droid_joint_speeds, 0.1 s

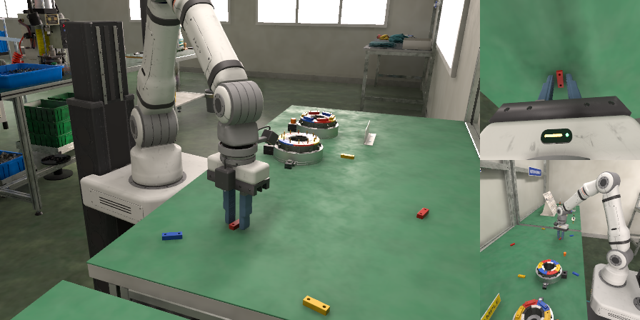R joints 28 19 111 0 50 -111, 478 -221 15, 0 0 -100, 99 -13 0, 24. Torso joints 365. Base. Camera 848 -796 389, -50 79 -35, 84 54 1

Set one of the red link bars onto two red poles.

[0.00, 0.00, 0.00, 0.00, 0.00, 0.00, 1.00, 0.000, 0.000, 0.000, 0.00]
